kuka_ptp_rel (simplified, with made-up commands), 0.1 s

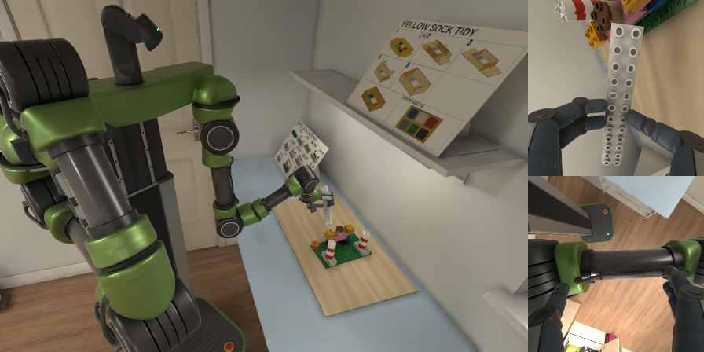R joints 3 79 131 2 110 -2, 248 -232 1394, 0 0 -100, 100 0 0, 126, tips 0 -75 146, 12 74 147, -12 74 147. L joints 55 -4 127 -20 -109 -25, 307 617 926, 40 67 -63, -70 -22 -68, 21, tips 0 20 129, 12 -19 131, -12 -19 130. Torso joints 595. Base. Camera 726 -324 1699, -54 65 -54, 76 65 2

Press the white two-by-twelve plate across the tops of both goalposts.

L: PTP_REL {A1 1.21, A2 -0.07, A3 0.30, A4 7.17, A5 -0.12, A6 8.58}
L: GRIP(6.3)
